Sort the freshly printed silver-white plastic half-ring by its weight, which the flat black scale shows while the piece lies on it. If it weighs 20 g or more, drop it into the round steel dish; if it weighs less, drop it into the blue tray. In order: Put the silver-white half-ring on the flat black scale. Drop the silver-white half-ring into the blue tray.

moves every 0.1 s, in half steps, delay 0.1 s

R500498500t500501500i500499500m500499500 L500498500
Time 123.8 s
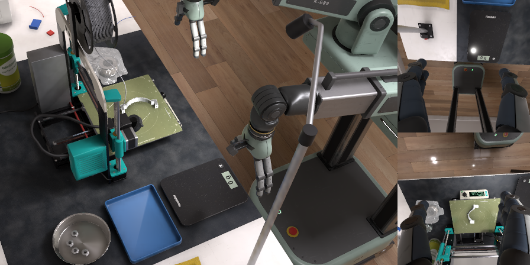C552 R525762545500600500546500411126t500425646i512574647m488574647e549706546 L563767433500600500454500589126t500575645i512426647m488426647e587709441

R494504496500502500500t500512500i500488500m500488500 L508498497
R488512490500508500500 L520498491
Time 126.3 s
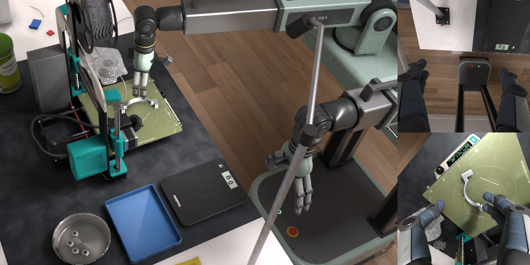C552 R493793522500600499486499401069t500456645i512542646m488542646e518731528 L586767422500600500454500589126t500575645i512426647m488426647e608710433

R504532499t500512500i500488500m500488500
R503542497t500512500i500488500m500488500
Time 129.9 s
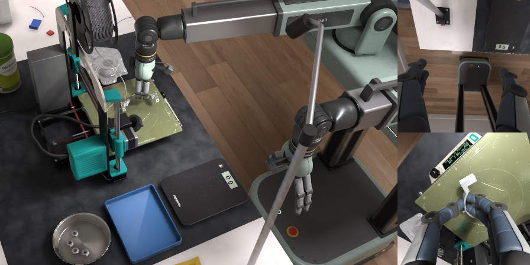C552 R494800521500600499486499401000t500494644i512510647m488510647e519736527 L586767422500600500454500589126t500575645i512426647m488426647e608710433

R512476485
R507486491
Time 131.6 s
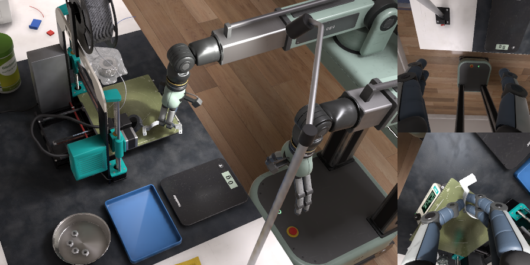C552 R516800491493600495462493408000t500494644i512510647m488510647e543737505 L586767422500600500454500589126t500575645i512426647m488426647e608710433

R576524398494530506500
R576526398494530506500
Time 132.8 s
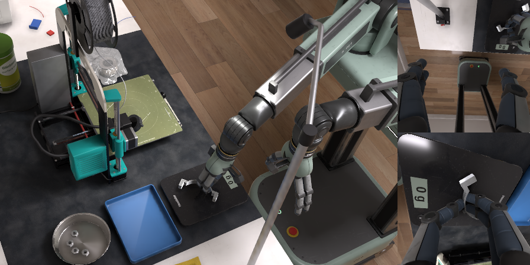C552 R545819451481598494428482433000t500494645i512510647m488510646e574753473 L586767422500600500454500589126t500575645i512426647m488426647e608710433

Rt500496500i500504500m500504500
Rt500492500i500506499m500506499
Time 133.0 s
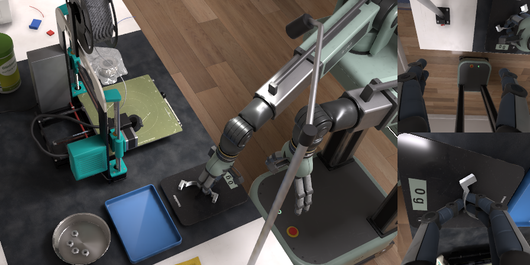C552 R545820451480598494428481433002t500492645i512511648m488512647e574754473 L586767422500600500454500589126t500575645i512426647m488426647e608710433

Rt500491500
Rt500494500i500502500m500502500
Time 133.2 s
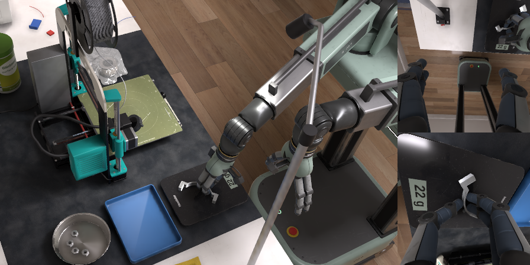C552 R545820451480598494428481433008t500489645i512514647m488514647e574754473 L586767422500600500454500589126t500575645i512426647m488426647e608710433

Rt500498500
R498494501t500496500i500503500m500502500
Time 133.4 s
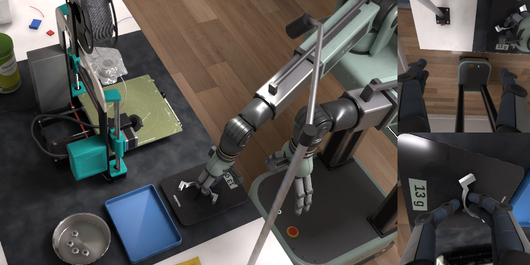C552 R545820451480598494428481433016t500484645i512516647m488517647e574754473 L586767422500600500454500589126t500575645i512426647m488426647e608710433

R498490501
R500484500
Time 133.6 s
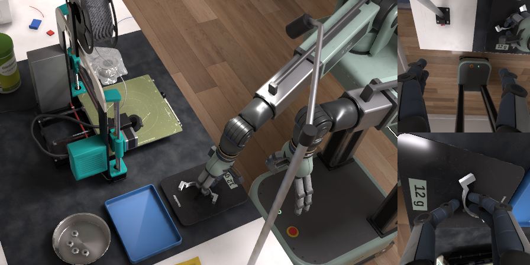C552 R545820451480598494428481433017t500483645i512516647m488517647e574754473 L586767422500600500454500589126t500575645i512426647m488426647e608710433

R500482500
R500484500m500501500
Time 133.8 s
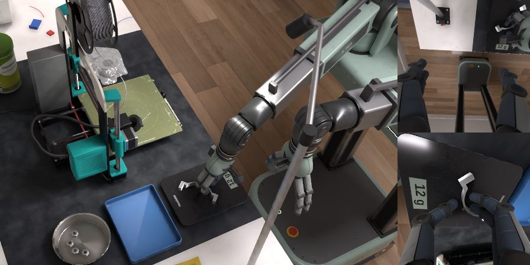C552 R545818451480598494428481433022t500480645i512519647m488518647e574752473 L586767422500600500454500589126t500575645i512426647m488426647e608710433

hold
hold
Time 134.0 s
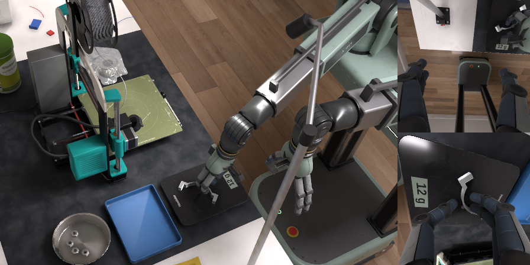C552 R545817451480598494428481433022t500480645i512519647m488519647e574752473 L586767422500600500454500589126t500575645i512426647m488426647e608710433

hold
R500508500500498494500
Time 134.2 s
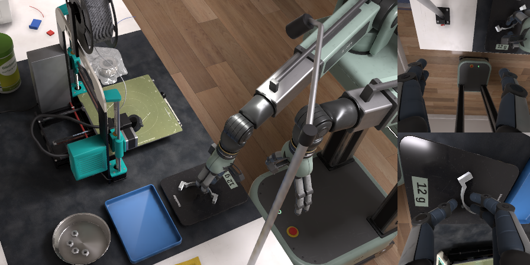C552 R545817451480598494428481433022t500480645i512519647m488519647e574751473 L586767422500600500454500589126t500575645i512426647m488426647e608710433

R498516501500496487500
R496518501498494484500
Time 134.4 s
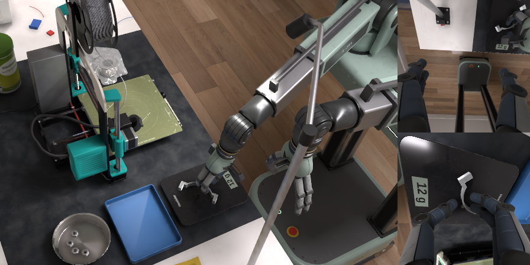C552 R545817451481598494428482433022t500480645i512519647m488519647e574752473 L586767422500600500454500589126t500575645i512426647m488426647e608710433

R496514501498494482500
R498508501
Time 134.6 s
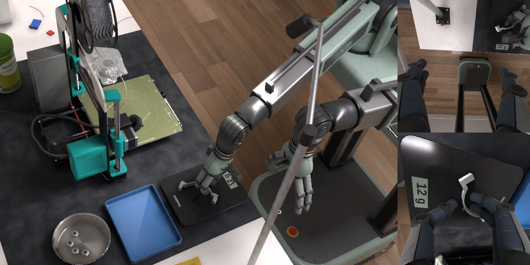C552 R545819451486599493428485432022t500480645i512519647m488519647e571753473 L586767422500600500454500589126t500575645i512426647m488426647e608710433

hold
R500500500
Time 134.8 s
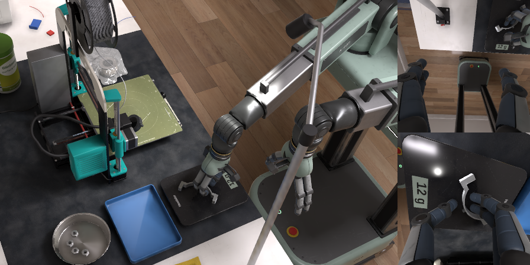C552 R545820451491599492429488431022t500480645i512519647m488519647e568753473 L586767422500600500454500589126t500575645i512426647m488426647e608710433

Rt500504500i500495500m500495500
hold
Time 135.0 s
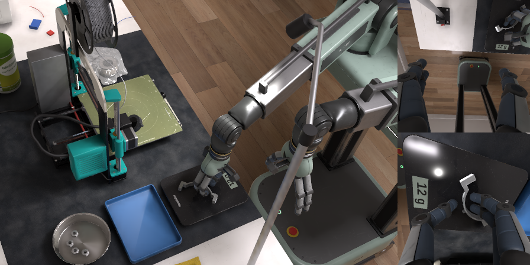C552 R545820451492599492429488431022t500480645i512519647m488519647e568754473 L586767422500600500454500589126t500575645i512426647m488426647e608710433

Rt500504500i500495500m500495500
Rt500504500i500495500m500495500
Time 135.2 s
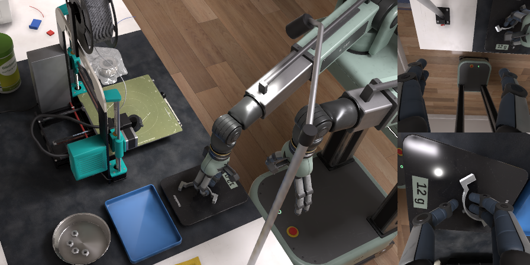C552 R545820451492599492429488431017t500482645i512516647m488516647e568754473 L586767422500600500454500589126t500575645i512426647m488426647e608710433

Rt500504500i500495500m500495500
Rt500504500i500495500m500495500
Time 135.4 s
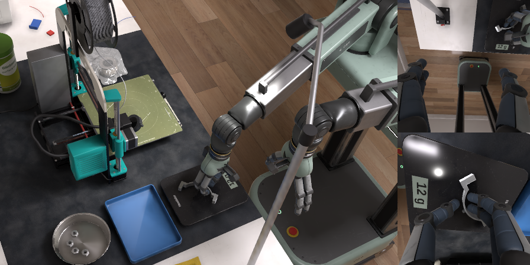C552 R545820451492599492429488431012t500484645i512514647m488514647e568754473 L586767422500600500454500589126t500575645i512426647m488426647e608710433

Rt500504500i500494500m500495500
Rt500504500i500494500m500495500
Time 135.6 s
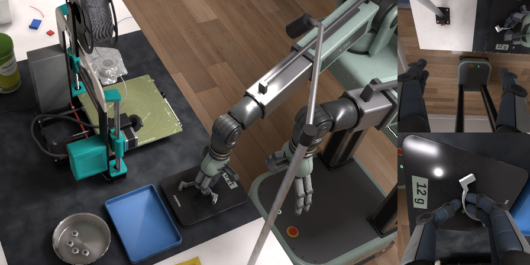C552 R545820451492599492429488431007t500487645i512511647m488511647e568754473 L586767422500600500454500589126t500575645i512426647m488426647e608710433

Rt500504501i500495500m500495500
Rt500505498i500496498m500496498
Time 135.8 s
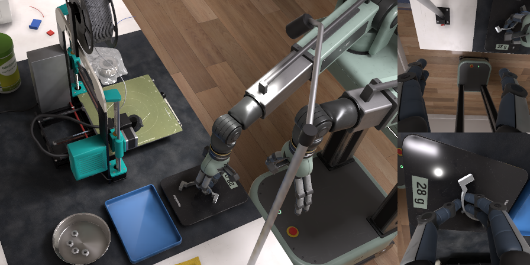C552 R545820451492599492429488431003t500488645i512508647m488509647e568754473 L586767422500600500454500589126t500575645i512426647m488426647e608710433

Rt500511494i500492495m500492495
Rt500516491i500488493m500488493
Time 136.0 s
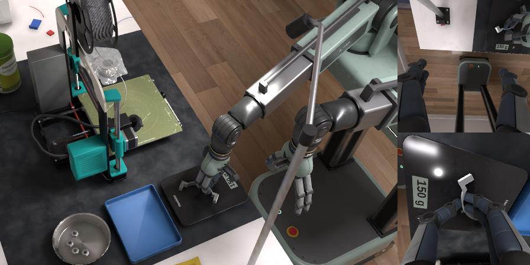C552 R545820451492599492429488431002t500489646i512508648m488508648e568754473 L586767422500600500454500589126t500575645i512426647m488426647e608710433

R500498500t500515492
R500490500i500488495m500488495
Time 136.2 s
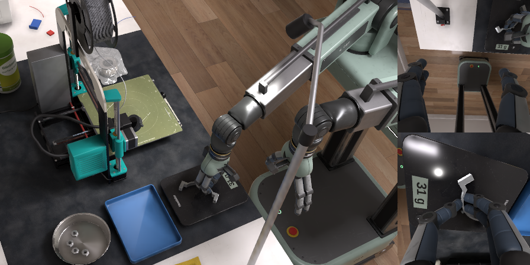C552 R545820451492599492429488431000t500490645i512507646m488507646e568754473 L586767422500600500454500589126t500575645i512426647m488426647e608710433

R499478498
R494464496
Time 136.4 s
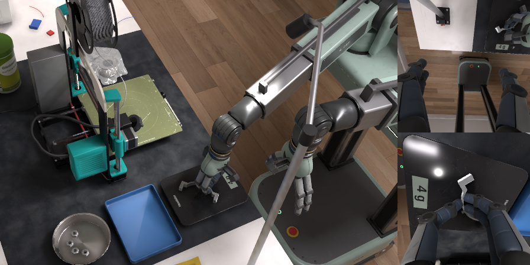C552 R545820451492599492429488431000t500490645i512507646m488507646e568753473 L586767422500600500454500589126t500575645i512426647m488426647e608710433

R487454492
R484458491
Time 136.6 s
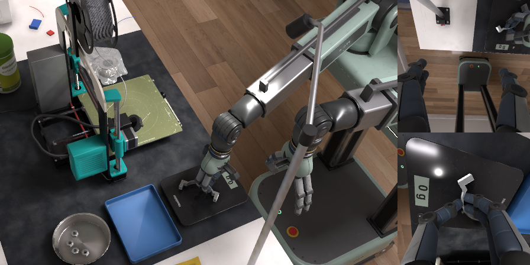C552 R545817451492599492429488431000t500490645i512507646m488507646e568751473 L586767422500600500454500589126t500575645i512426647m488426647e608710433

R484468491
R492482494
